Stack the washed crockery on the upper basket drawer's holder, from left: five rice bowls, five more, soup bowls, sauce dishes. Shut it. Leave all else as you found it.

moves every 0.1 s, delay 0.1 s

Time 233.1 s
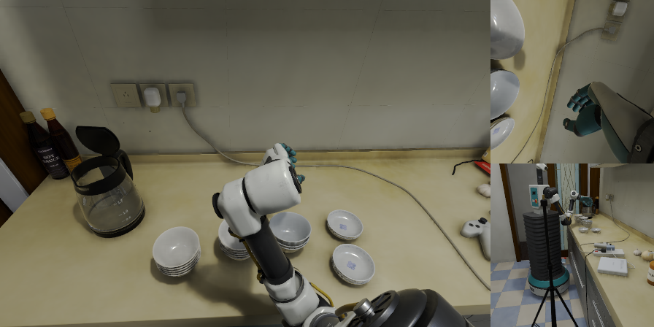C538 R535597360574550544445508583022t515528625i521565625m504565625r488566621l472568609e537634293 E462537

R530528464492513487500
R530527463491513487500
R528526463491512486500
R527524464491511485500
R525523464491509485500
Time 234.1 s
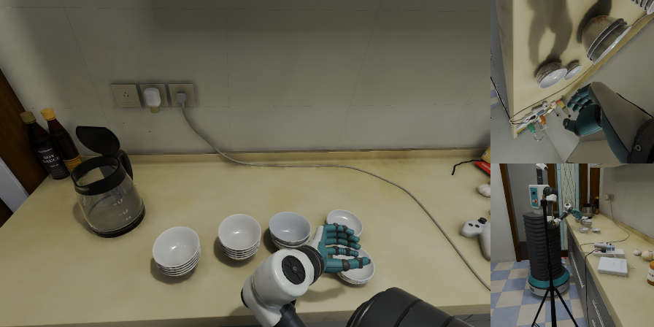C538 R566621322600508502494549587022t515528625i521565625m504565625r488566621l472568609e562636250 E462537

R520513472492501482500
R518512474492500482500
R517511476492499481500
R516511478493497482500
R515511480493495483500
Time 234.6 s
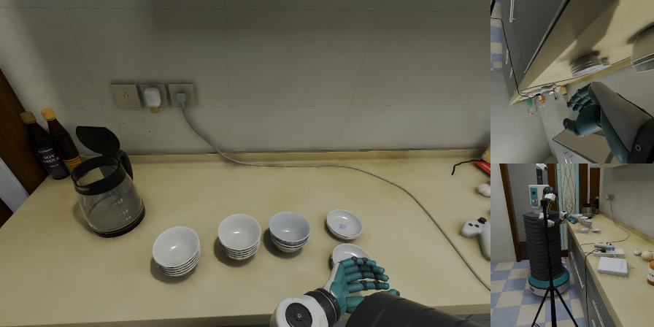C538 R577626308597475503513559579022t515528625i521565625m504565625r488566621l472568609e573626231 E462537

R514512483493493483500
R512513486493491484500
R510514488493490485500
R508516490492488486500
R507517492492487487500
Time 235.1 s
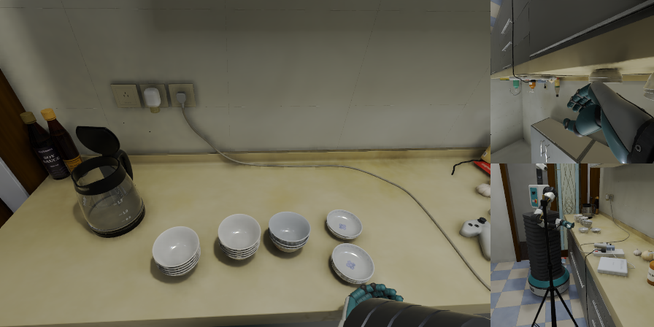C538 R583633301584450522519564574022t515528625i521565625m504565625r488566621l472568609e581613220 E462537

R507518493492487488500
R506519495492486489500
R504521497492485490500
R502523498492484492500
R501524499491484493500
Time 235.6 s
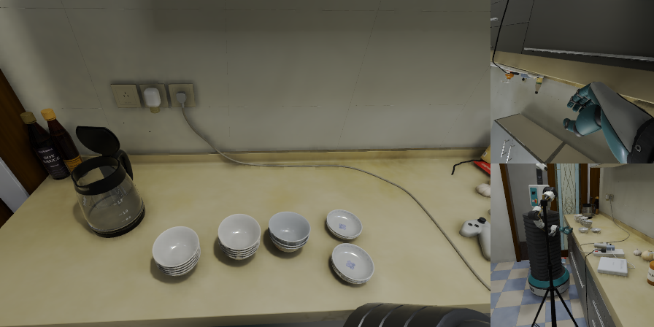C538 R586645299561440551513572568022t515528625i521565625m504565625r488566621l472568609e589603217 E462537

R501525500490484493500
R501526501490484493500
R500527501490484494500
R499528502490484495500
R499530504490484495500
